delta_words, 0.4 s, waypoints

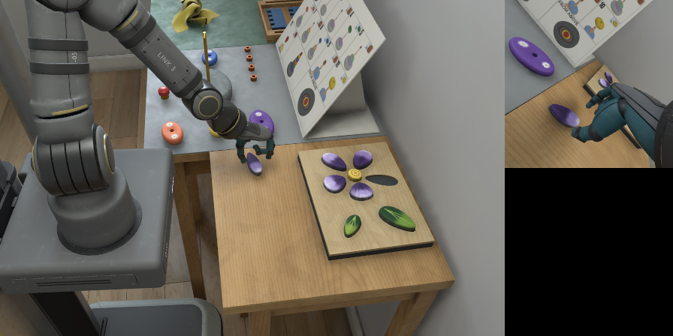R 6 728 710, 0 100 0, 98 0 20, 28, tips 12 11 105, 13 66 106, 6 37 62. Base. Camera 778, 0 73 68, 100 0 0

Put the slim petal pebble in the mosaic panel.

R left 3 down 24 away 16 open 1t500501500i500499500m500500500 B500500500
